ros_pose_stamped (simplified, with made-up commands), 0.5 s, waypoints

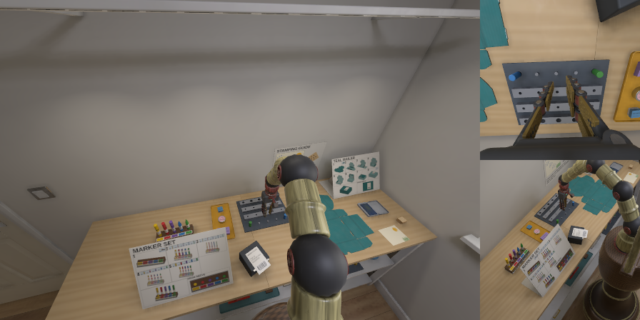R 627 -239 104, 1 1 -100, 11 99 1, 28. Base. Camera 62 157 1018, 75 -28 -60, -35 -94 0
pose: {position: {x: 0.6266, y: -0.2389, z: 0.1037}, orientation: {x: 0.056, y: 0.998, z: 0.007, w: 0.003}}
gripper: {position: 0.0282}
base: {forward: 0.0000, left: 0.0000, turn_left: 0.000}

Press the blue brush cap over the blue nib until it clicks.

pose: {position: {x: 0.6007, y: -0.3681, z: 0.0805}, orientation: {x: 0.064, y: 0.998, z: 0.002, w: 0.003}}
